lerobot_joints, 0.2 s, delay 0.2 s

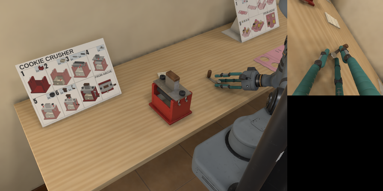R joints 90 -31 61 116 76 78 -109, 474 -325 28, 85 34 -40, 37 15 91, 43. Torso joints 770. Base. Camera -187 591 872, 62 -40 -67, -55 -83 -1
{"j1.pos": 89.9, "j2.pos": -31.0, "j3.pos": 60.6, "j4.pos": 116.4, "j5.pos": 76.0, "j6.pos": 77.6, "j7.pos": -108.8, "grip.pos": 33, "t1.pos": 769.8, "forward.pos": 0.0, "left.pos": 0.0, "turn_left.pos": 0.0}

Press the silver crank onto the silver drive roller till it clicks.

{"j1.pos": 89.6, "j2.pos": -31.2, "j3.pos": 60.6, "j4.pos": 116.9, "j5.pos": 77.2, "j6.pos": 77.5, "j7.pos": -109.4, "grip.pos": 14, "t1.pos": 769.8, "forward.pos": 0.0, "left.pos": 0.1, "turn_left.pos": 0.0}
